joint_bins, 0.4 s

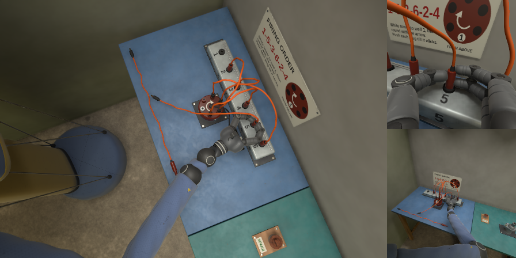R joints 33 49 -63 84 27 -14 146, 989 -406 91, 99 11 -12, 12 -99 8, 11, tips 0 -18 158, 15 16 158, -15 15 159. Torso joints 901. Base. Camera 651 -466 1121, 9 15 -98, 88 -48 0

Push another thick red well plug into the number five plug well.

128 129 129 131 128 127 127 19 128 112 138 128 140 134 128 142 135 128 128 128 128
